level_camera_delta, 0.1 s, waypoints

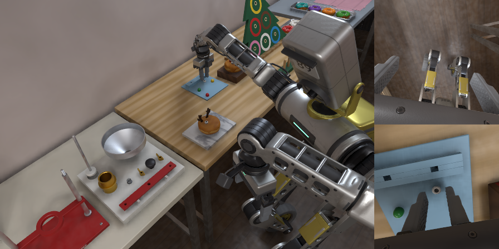R 13 867 1317, 0 100 0, 68 0 73, 28. L 100 627 407, 0 100 0, -35 0 94, 110. Base. Camera 909, -6 67 74, 100 9 0

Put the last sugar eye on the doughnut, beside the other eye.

R500517500500500499499 L500500500 B500500500
